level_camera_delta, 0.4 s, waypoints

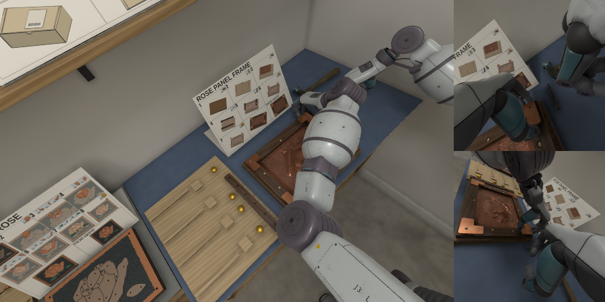R 396 703 642, 0 100 0, -100 0 1, 11, tips 24 36 133, 26 81 135, 8 54 93. L 232 748 607, -3 100 1, 63 3 -78, 56, tips 21 -19 153, 30 -95 155, 6 -96 154. Base. Camera 1607, -14 84 53, 99 16 0

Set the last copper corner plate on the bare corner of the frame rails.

R500500500500500499501t500500500i500500500m500500500 L500502500500501500504t500503500i500499500m500499500 B500500500
